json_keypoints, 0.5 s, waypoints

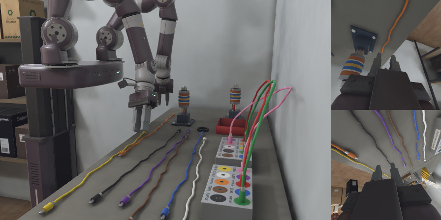R 343 -184 1001, 7 -48 -87, 89 -36 27, 27. L 282 308 1003, -10 43 -90, -98 -19 3, 27. Base. Camera 678 -1088 1257, -26 94 -20, 96 27 0
{"right": {"points": [334.1, -126.6, 1105.5, 321.5, -176.1, 994.4, 363.6, -192.9, 1007.0]}, "left": {"points": [294.5, 257.0, 1110.6, 258.8, 303.7, 1003.3, 304.9, 312.5, 1002.1]}, "base": [0.0, 0.0, 0.000]}

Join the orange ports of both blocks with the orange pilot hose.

{"right": {"points": [278.3, -4.7, 1054.7, 251.9, -89.0, 970.2, 298.8, -92.2, 971.8]}, "left": {"points": [270.0, 367.1, 1054.4, 246.3, 452.3, 969.9, 293.3, 452.4, 969.9]}, "base": [0.1, 0.1, 0.000]}
